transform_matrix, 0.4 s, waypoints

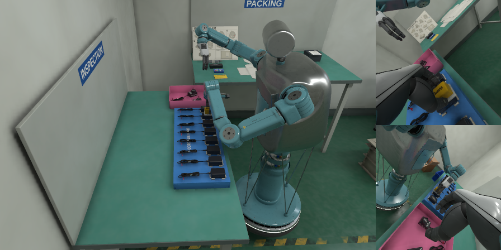R 409 -410 234, -1 1 -100, 0 100 1, 53, tips 15 12 124, 21 81 125, 4 81 125. L 404 -110 88, 1 1 -100, 0 100 1, 24, tips 14 -27 124, 21 -65 125, 4 -66 125. Base. Camera 579 1112 838, -3 -82 -57, -100 4 0
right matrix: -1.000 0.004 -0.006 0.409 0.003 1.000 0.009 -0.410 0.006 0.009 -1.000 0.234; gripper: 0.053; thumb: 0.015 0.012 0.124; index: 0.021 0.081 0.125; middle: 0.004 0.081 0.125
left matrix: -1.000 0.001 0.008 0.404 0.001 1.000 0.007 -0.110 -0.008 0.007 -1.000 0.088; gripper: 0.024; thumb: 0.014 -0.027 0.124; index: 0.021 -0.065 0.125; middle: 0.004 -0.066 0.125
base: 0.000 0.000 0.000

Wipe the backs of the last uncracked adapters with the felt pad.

right matrix: -1.000 0.004 -0.006 0.409 0.004 1.000 0.009 -0.410 0.006 0.009 -1.000 0.234
left matrix: -1.000 0.001 0.003 0.432 0.002 1.000 0.010 -0.108 -0.003 0.010 -1.000 0.085; gripper: 0.009; thumb: 0.018 -0.051 0.115; index: 0.020 -0.048 0.119; middle: 0.004 -0.058 0.122
